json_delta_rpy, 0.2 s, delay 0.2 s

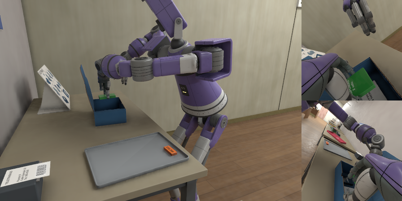R 196 -382 972, 22 26 -94, 60 72 35, 34, tips 15 22 124, 23 71 125, 6 71 125, -10 40 66. L 350 -333 923, -2 -2 -100, 31 95 -2, 51, tips 16 -11 124, 24 -77 125, 7 -76 125, -10 -41 60. Base. Camera 832 754 1230, -57 -77 -29, -80 60 -1

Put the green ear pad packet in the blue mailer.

{"left": {"position": {"x": -0.1, "y": 0.2, "z": -29.2}, "grip": 0.38, "thumb": {"thumb_x": -1.3, "thumb_y": 0.0, "thumb_z": 0.1}}}
